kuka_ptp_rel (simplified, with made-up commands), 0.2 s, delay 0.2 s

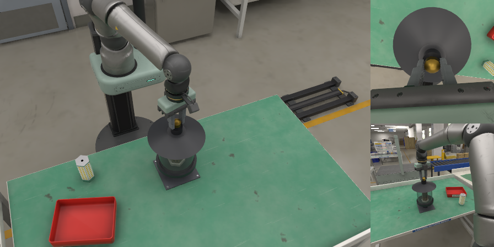R joints 26 35 49 81 -27 76 -170, 600 48 277, 0 0 -100, 24 -97 0, 29. Torso joints 469. Camera 1243 -228 1087, -59 28 -76, 41 91 2

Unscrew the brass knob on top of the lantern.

PTP_REL {A1 0.00, A2 0.01, A3 0.02, A4 -0.01, A5 -0.01, A6 0.01, A7 -0.16}
GRIP(39.8)
